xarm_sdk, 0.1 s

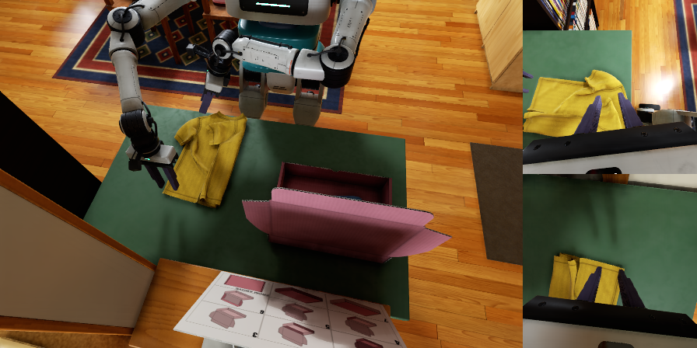R 635 -244 65, 15 6 -99, 1 -100 -6, 39. L 346 -203 129, 9 -42 -90, -98 -20 0, 40. Base. Camera 986 180 903, -46 -15 -87, -22 97 -5
right.set_servo_cartesian([634.8, -243.7, 65.3, -176.5, -8.5, -0.2])
right.set_gripper_position(261)
left.set_servo_cartesian([346.0, -203.2, 129.0, -180.0, -25.5, -78.2])
left.set_gripper_position(264)
base.move(0.0, 0.0, 0.0)

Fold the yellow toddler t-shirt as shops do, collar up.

right.set_servo_cartesian([634.8, -254.5, 65.5, -177.8, -8.0, 0.0])
left.set_servo_cartesian([347.7, -204.8, 130.5, -180.1, -24.9, -79.5])
